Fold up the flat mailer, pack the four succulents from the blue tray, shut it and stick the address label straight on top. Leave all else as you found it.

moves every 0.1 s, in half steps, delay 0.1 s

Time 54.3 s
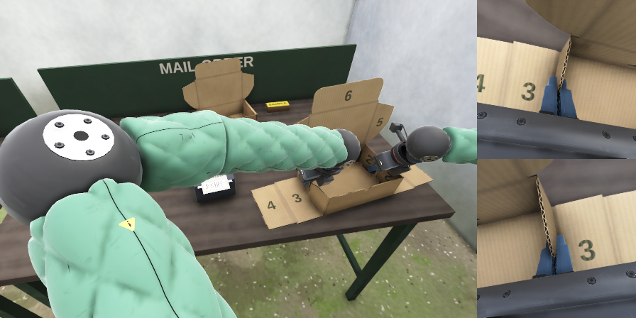C542 R609648392485587547595500530003e738594331 L551643376489592538596500529002e463542287

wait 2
L498500498498500500540
L498500498498500500540
L498500498498500498540
L498498500498500498540
L498496500498500500525
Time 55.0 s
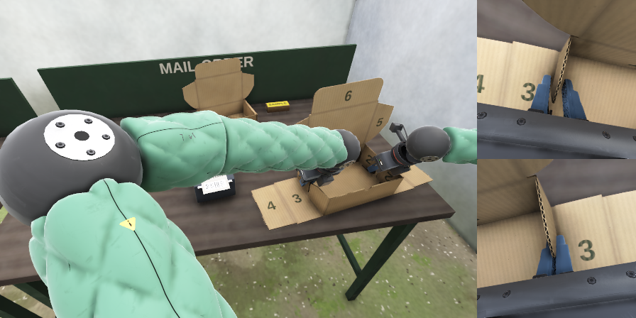C542 R609648392485587547595500531002e738594331 L551643376489592537596500529040e462543287

L500490494
R500502498 L505454480500500500500
R500504498 L508416464e495468474
R498506498 L506396456502500496500e484460457
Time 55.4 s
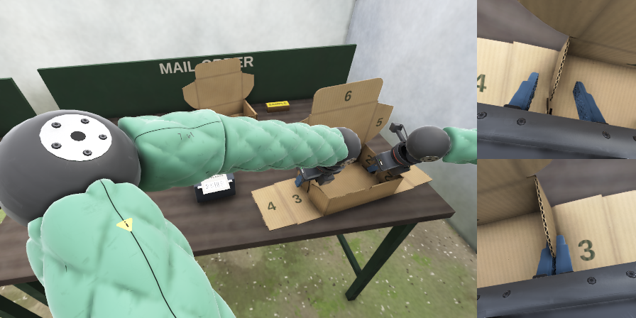C542 R609648392485587547595500531002e738594331 L552637374489592537596500529055e461538284

L496404454505500488500e470470447
L464442462509498474500e435500429
L433476471514498463500e398544414
R498506500500500502500 L415500476514498457500e374584403
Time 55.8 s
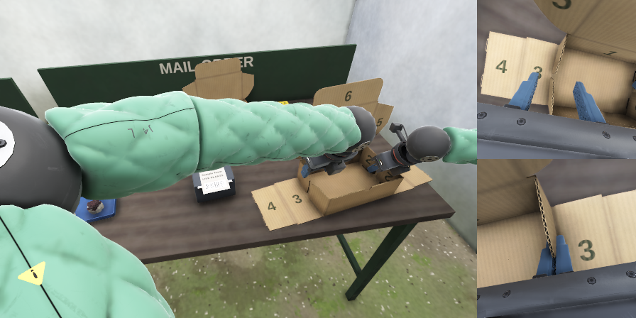C542 R609648392485587547595500531002e738594331 L550622366497591540595490529055e454534272

R498504500500500506500 L411512478516498455500e378606401
R500504500497500512500 L413516482516498455500e390612397
R504504500495500520500 L413516482516498455500e401614390
R504504500493500524500 L413516480518498455500e417612386
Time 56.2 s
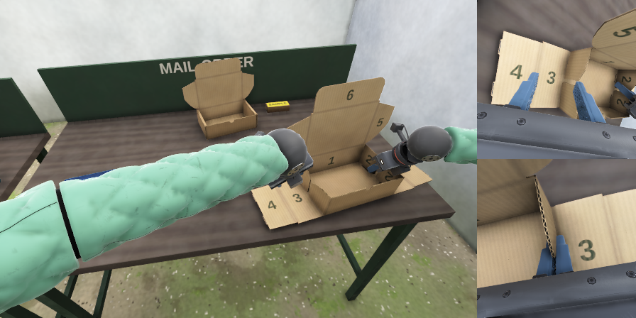C542 R609648392480587545595506531002e741596329 L529624361529581552584453527055e422559243

R506506500493502530500 L405520478518498449500e427622379
R504506500491502532500 L405520480518498449500e445618386
R504506500493500530500 L446524494516498461500e471580437
R504506500493500524500 L512524509509498476500
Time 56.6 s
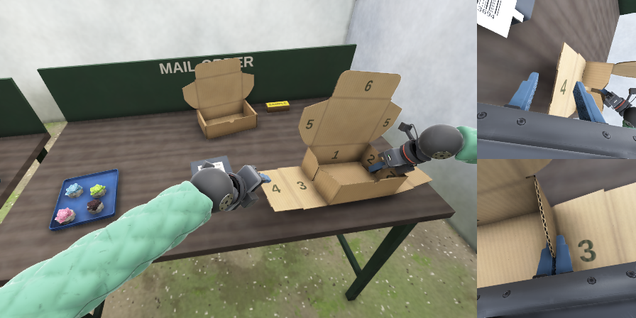C542 R609648392462584540592527529002e748601323 L509629357553558562561423520055e410582219

R506506502497502516500 L567516523505500488500
L585506526
L559500515e521474563
L524496503
